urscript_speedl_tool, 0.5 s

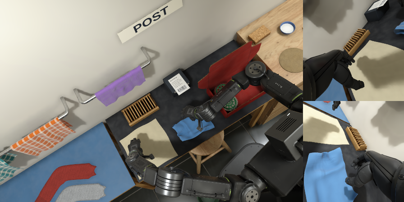R -76 1430 425, -2 100 0, -91 -2 42, 34, tips 12 16 104, 17 62 105, 3 63 105, -11 63 102, -23 65 92. L -338 1404 264, 0 100 0, 31 0 -95, 59, tips 13 -4 104, 18 -75 105, 3 -75 105, -11 -76 102, -23 -77 91. Base. Camera 1502, -18 92 35, 98 19 0

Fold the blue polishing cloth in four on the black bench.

speedl(in_tool([-0.071, -0.017, 0.006, -0.01, -0.01, 0.65]), a=5) # right
rq_move(153) # right
set_thumb([0.000, 0.000, 0.000]) # right
set_index([0.000, 0.000, 0.000]) # right
set_middle([0.000, 0.000, 0.000]) # right
set_ring([0.000, 0.000, 0.000]) # right
set_little([0.000, -0.002, 0.000]) # right
speedl(in_tool([0.000, 0.000, 0.000, 0.00, 0.00, 0.00]), a=5) # left
rq_move(67) # left
set_thumb([0.000, 0.000, 0.000]) # left
set_index([0.000, 0.000, 0.000]) # left
set_middle([0.000, 0.000, 0.000]) # left
set_ring([0.000, 0.000, 0.000]) # left
set_little([0.000, 0.000, 0.000]) # left
set_base([0.000, 0.000, 0.000])
